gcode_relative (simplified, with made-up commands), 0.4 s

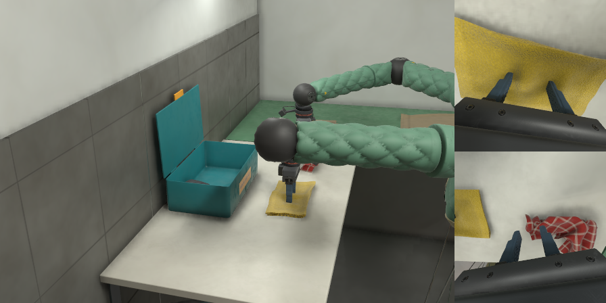R 737 -211 112, 0 1 -100, 44 -90 -1, 36. L 686 46 19, 0 0 -100, -21 98 0, 66. Base. Camera 92 1622 855, 44 -82 -37, -88 -47 -3

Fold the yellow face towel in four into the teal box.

T1 G91 G1 X0.3 Y0.0 Z-0.3
T2 G91 G1 X-0.4 Y2.9 Z-0.3 A0.0 B0.0 C0.0 S47.3
